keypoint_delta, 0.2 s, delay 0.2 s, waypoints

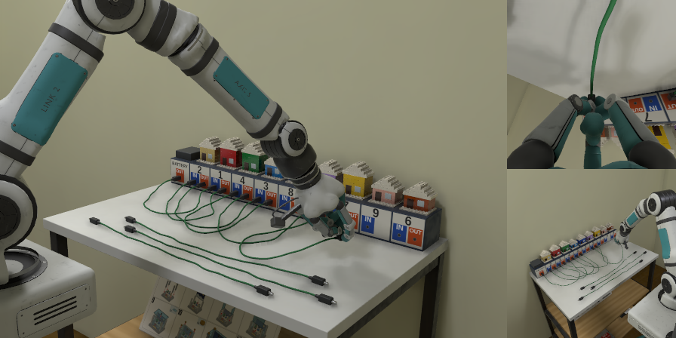R 189 452 1140, 51 84 21, 41 -45 80, 17, tips 0 14 126, -14 8 107, 9 7 144, 16 -19 81, -9 -6 143. Base. Camera 504, 0 27 96, 100 -2 0

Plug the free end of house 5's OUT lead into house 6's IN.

R552501499493502518483497533t500514475i493499487m485486485r497502511l517512486 B500500500
